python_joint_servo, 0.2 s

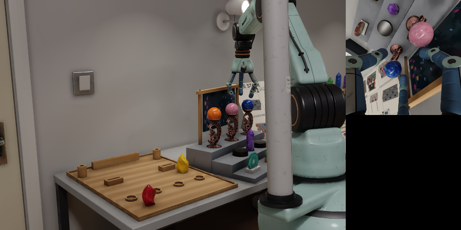R joints 32 33 70 2 70 -48, 516 -316 268, 4 -4 -100, 96 26 3, 65, tips 0 -40 146, 35 20 147, -35 21 147. Torso joints 319. Base. Camera -535 857 469, 78 -60 -18, -62 -79 -2
arm.servo_j([0.555, 0.584, 1.220, 0.033, 1.219, -0.831])
arm.gripper.move(0.065)
arm.move_thumb(0.000, -0.040, 0.146)
arm.move_index(0.035, 0.020, 0.147)
arm.move_middle(-0.035, 0.021, 0.147)
torso.move(0.319)
base.move(0.000, 0.000, 0.000)

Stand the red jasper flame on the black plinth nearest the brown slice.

arm.servo_j([0.496, 0.470, 1.377, 0.029, 1.182, -0.790])
arm.move_thumb(0.000, -0.041, 0.146)
arm.move_middle(-0.035, 0.020, 0.147)
